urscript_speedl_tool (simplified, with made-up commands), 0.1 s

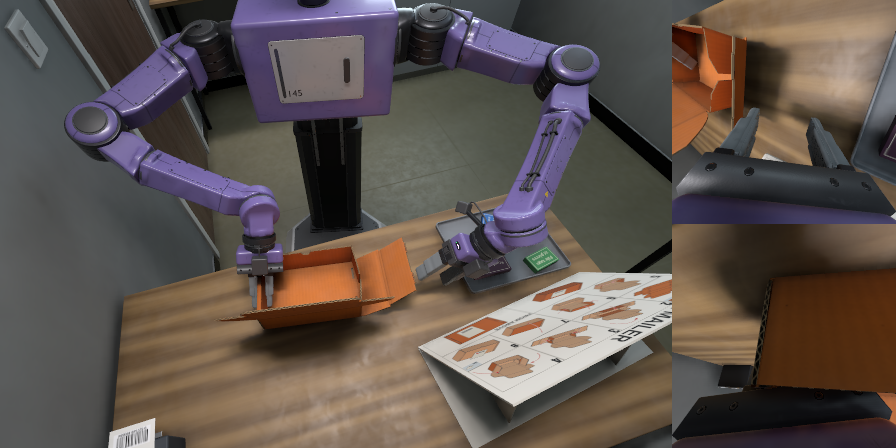R -202 710 298, -6 77 -63, 98 18 13, 21. L 177 679 333, -58 81 -7, 81 58 10, 65. Base. Camera 1579, -4 82 57, 100 5 0

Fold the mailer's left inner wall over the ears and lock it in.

right: speedl(in_tool([0.000, 0.000, 0.000, 0.00, 0.00, 0.00]), a=5)
right: rq_move(204)
left: speedl(in_tool([0.004, -0.155, 0.113, 0.73, 0.01, 0.02]), a=5)
left: rq_move(79)
set_base([0.000, 0.000, 0.00])
